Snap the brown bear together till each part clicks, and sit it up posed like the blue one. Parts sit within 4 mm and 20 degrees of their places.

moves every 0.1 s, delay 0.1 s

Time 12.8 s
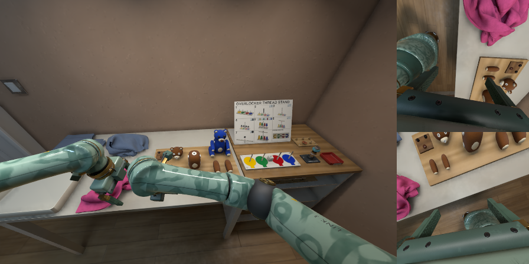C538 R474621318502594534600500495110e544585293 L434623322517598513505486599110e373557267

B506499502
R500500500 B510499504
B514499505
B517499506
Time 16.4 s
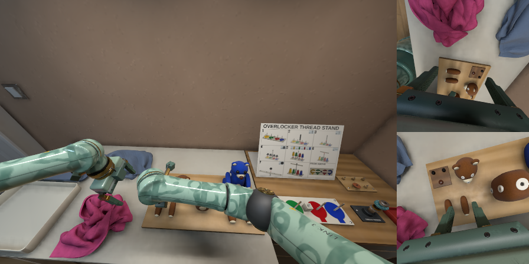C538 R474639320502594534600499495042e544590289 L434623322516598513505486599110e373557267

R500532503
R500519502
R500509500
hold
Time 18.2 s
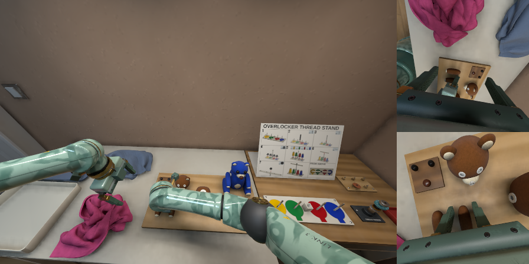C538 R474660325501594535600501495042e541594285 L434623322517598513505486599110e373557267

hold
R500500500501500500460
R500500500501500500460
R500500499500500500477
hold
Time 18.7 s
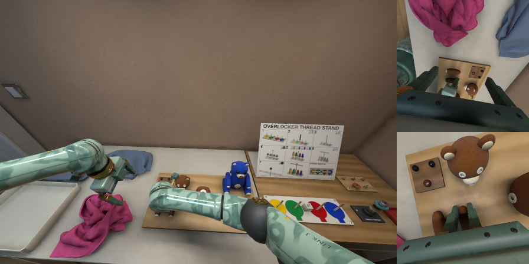C538 R474660325501594535600501495020e541595285 L434623322517598513505486599110e373557267

hold
R500498499
R500495500
R501489500
R501485500
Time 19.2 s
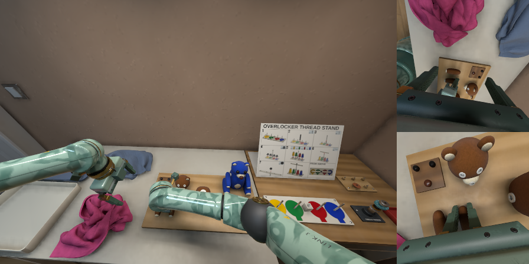C538 R474659325501594535600501495020e542594285 L434623322517598513505486599110e373557267

R503480499500500501500
R506475497501499502500
R513470493501497504500 L502500500
R519466489501496506500 L505500500500500500496
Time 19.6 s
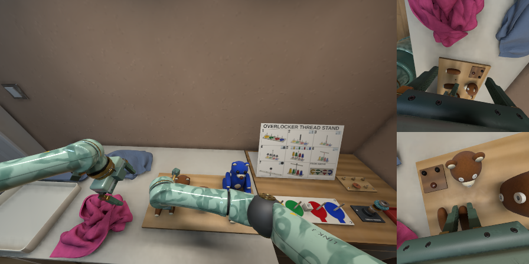C538 R476650324498593536600503496020e546594287 L434624322517598513505486599110e373557267

R526463487502495508500 L515501500499500501500
R530461485502495508500 L526502500499500502500
R535464486502494509500 L539504500498500503500
R539469488502493510500 L548505500498500504500
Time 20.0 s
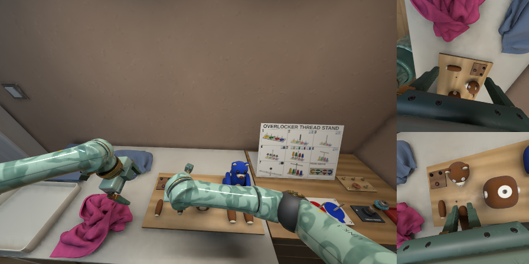C538 R487634318485591538599515504020e564594289 L442624322515598511505488599106e376559272

R544476490503493510500 L553506501498500504500
R547480491503493511500 L555506501498500504500
R549484492503492511500 L555506500498500503500
R551486493502492512500 L555505500498500503500
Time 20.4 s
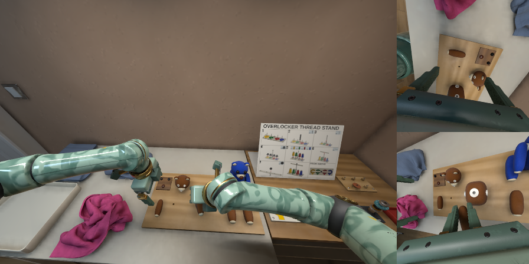C538 R505624314467586539594529515020e590592285 L464627322509599508505492600106e390565289

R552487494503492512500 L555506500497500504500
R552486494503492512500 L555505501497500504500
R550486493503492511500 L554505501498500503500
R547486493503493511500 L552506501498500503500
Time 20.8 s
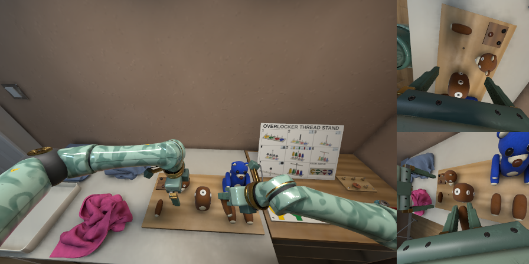C538 R527619311449577538586544527020e620583267 L487630323504600504506496600106e412567303

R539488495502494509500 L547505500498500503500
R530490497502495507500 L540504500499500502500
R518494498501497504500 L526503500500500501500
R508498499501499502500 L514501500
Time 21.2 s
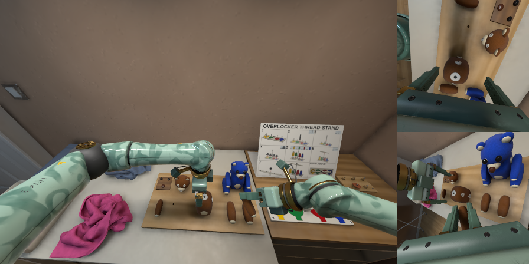C538 R542614309437569535578552535020e635567250 L505632323499600501505499600106e434568309

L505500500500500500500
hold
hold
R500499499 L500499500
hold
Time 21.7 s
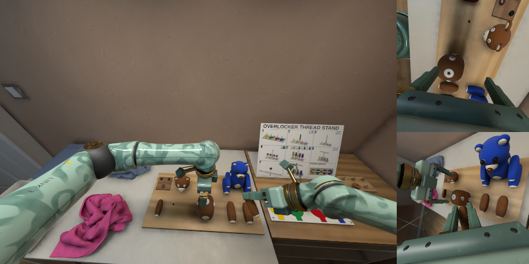C538 R543614309436568536577553536020e637565248 L508632323499600501505499600106e439568309

hold
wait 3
R502500500 L501500494
R504500500499500500500 L503501489500499500500
R506501500 L504502484499498499500
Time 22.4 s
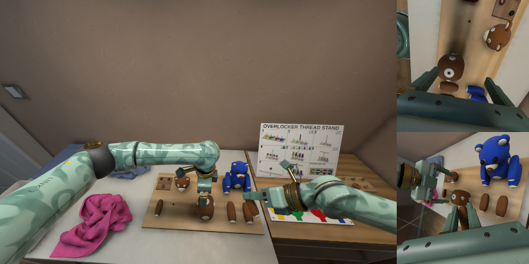C538 R544614309436568536577553536020e637565247 L508632323499600501505499600106e439568309

R506501500 L505502482
R504501500500500499500 L504502484499499500500
L503501489
L501500494
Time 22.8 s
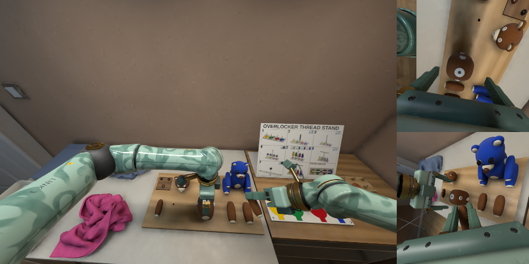C538 R546614310437569535577553535020e637564247 L510633316500600500503500600106e440569309

R500499500
hold
hold
hold
L500504500
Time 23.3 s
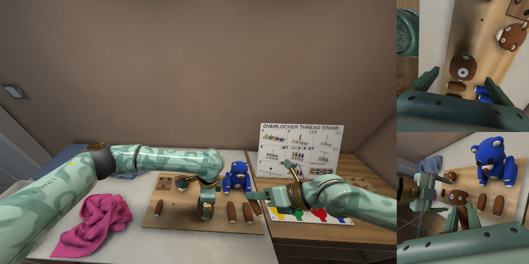C538 R546614310437569535577553535020e637564247 L510633315499600500503500600106e440569309

L500510500
L500519500
L500527500500500499500
L500535499
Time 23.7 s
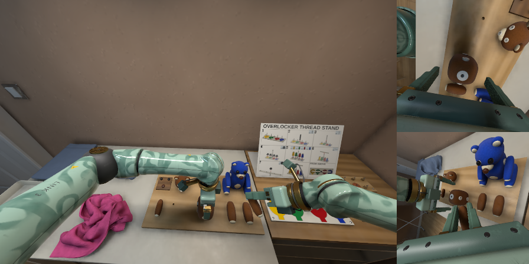C538 R546614310437569535577553535020e637564247 L510639315499600499503501600106e440572308

L500538499
L500535500
L500529500
L500519499
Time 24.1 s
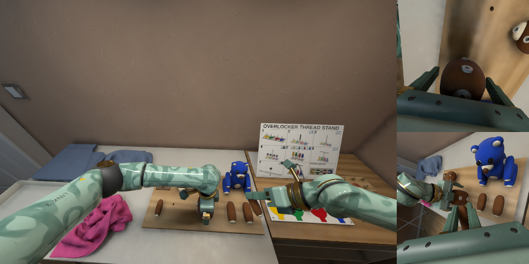C538 R546614310437569535577553535020e637564247 L510654315500600499503501600106e441581304

L500511499
L500505500
L500502500
hold
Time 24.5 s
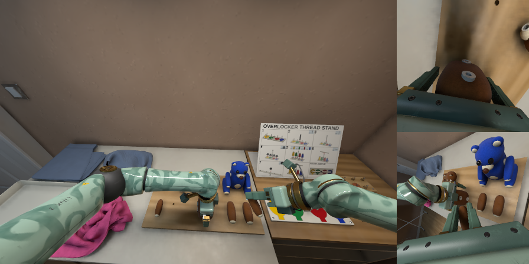C538 R546614310437569535577553535020e637564247 L510658315500600500503500600106e442584302

hold
L500502499500500500460
L500502499500500500460
L500502499500500500460
R500500500 L499502500500500500460
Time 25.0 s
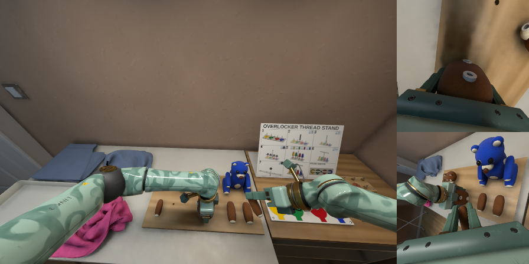C538 R546614310437569535577553535020e637564247 L510658315500600500503500600076e442584302

L499502500500500500490
L499502500500500500490
L500501500500500500490
L500499499500500500490
L499495499
L499490500
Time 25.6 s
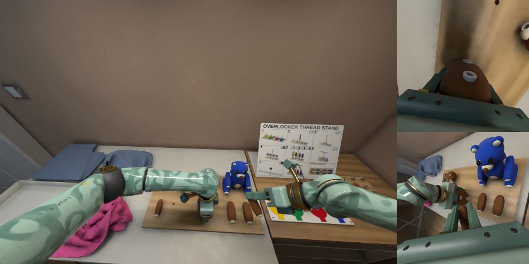C538 R546614310437569535577553535020e637564247 L510658315500600500503500600074e442584302

L500486500
L501483500500500498500
L502483500500500495500
L502485500499500491500
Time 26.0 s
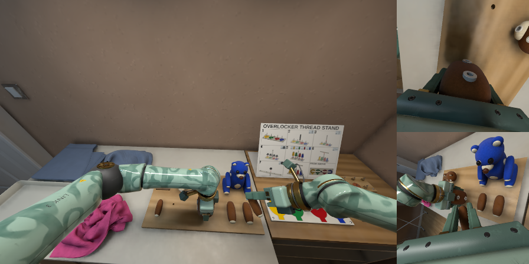C538 R546614310437569535577553535020e637564247 L510653315501600500503500600074e441581303

L502487500499500486500
L504487500499500482500
L504487500499500481500
L504487500499500480500
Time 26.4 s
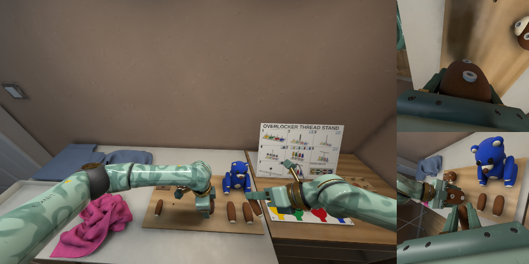C538 R546614310437569535577553535020e637564247 L512648315520598499504501600074e431582302

L504487500499500480500
R499499500 L504487500500500480500
R495498500 L504486500500500480500
R489497500 L504486500499500480500
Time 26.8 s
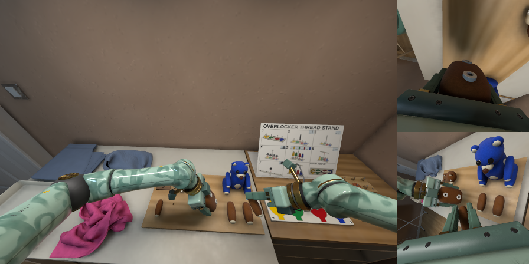C538 R546614310437569535577553535020e637564247 L513642315546589498504500600074e419586296

R481496501 L504486500499500480500
R473494502 L503486500499500480500
R468492502 L503486500499500482500
R466492502 L503488500499500484500
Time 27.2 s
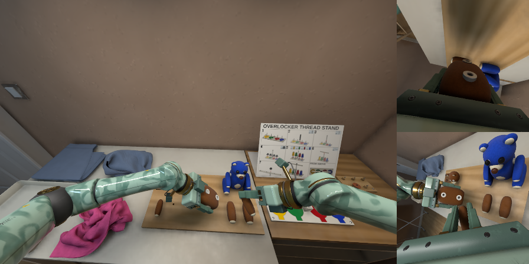C538 R538613310437569535577553535020e634568252 L515636315569572497504500600074e411590289

R467492502 L502491500500500488500
R466492502 L501494500500500492500
R470493501500499500500
R476494501 L499499500500500499500
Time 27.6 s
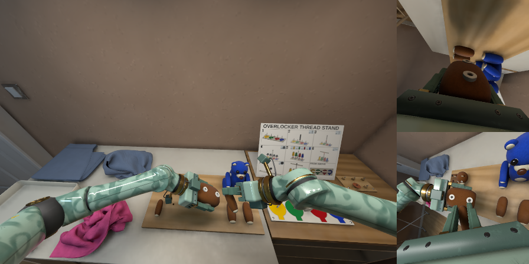C538 R523609311437569535577553535020e624578266 L516632316582558496504500600074e408593284

R484496500
R492498500
R497499500
hold
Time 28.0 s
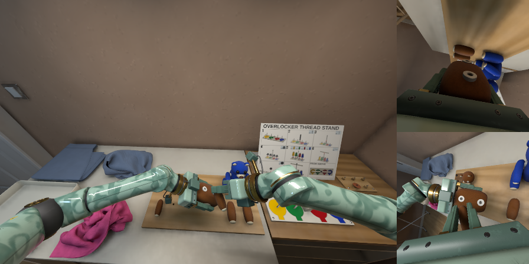C538 R517608311437569534577553536020e620580270 L516632316582557496504500600074e408593284

hold
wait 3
R499500502
R497501504
R493501508
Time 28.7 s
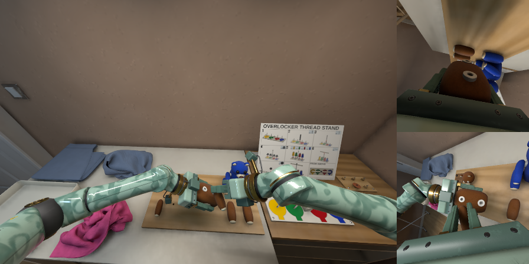C538 R517608312437569534577553536020e620580270 L516632316582557496504500600074e408593284

R491502511
R490504512
R490505509499501500500
R492506506
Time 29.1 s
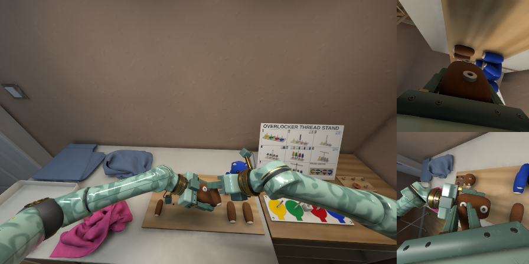C538 R513609316437569534577553536020e616581273 L516632316582557496504500600074e408593284

R494507503
R494507500
R495507499
R496505499
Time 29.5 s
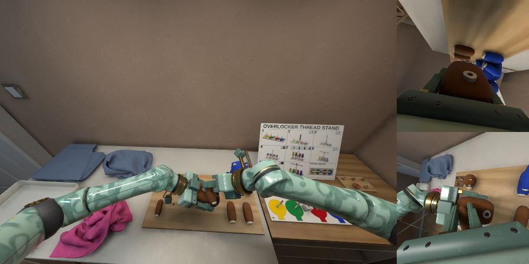C538 R510612318437570534577553535022e613584275 L516632316582557496504500600074e408593284

R498503500
hold
R500501499
hold
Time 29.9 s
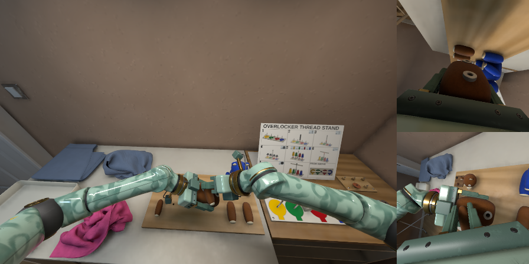C538 R509614318437570534577553535022e612585275 L516632316582557496504500600074e408593284

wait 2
R497503500500500499500
R495505500500500498500
R493509500500499498500
R491512499500499498500
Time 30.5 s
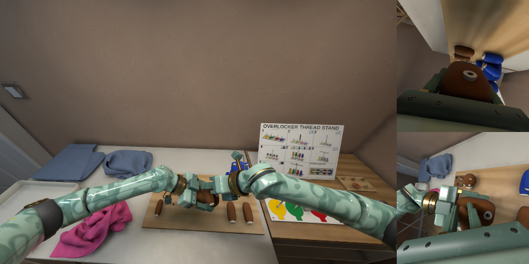C538 R509614318438570534578552535022e611585276 L515633316582557496504500600074e407594284

R490514499500500498500
R489514499499500498500
R491513499
R493511499
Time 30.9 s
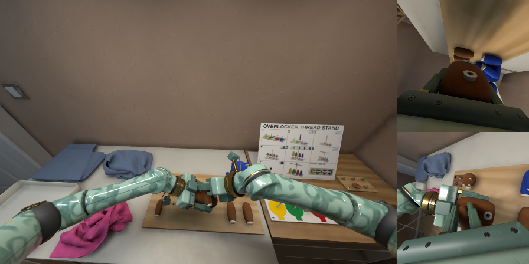C538 R507616318440572534579550536022e609586277 L514635316583556496504501600074e407594282

R496507499
R500503499500500501500
R502498499500500502500
R505495499500500502500e505501494
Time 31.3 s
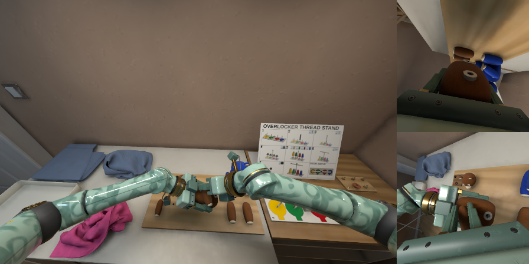C538 R507616318439572534579550536022e609586277 L515634315583556496504501600074e407594283

R505495499500500502500e505500495
R504495499e505499496
R502496499499500501500e503498498
Re502498499
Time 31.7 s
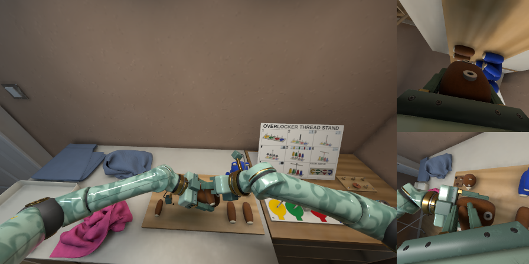C538 R509614318438570535578552536022e611585275 L516632315581558496504500600074e408593285

hold
R501498499500500501500
hold
hold
R501498499500500501510
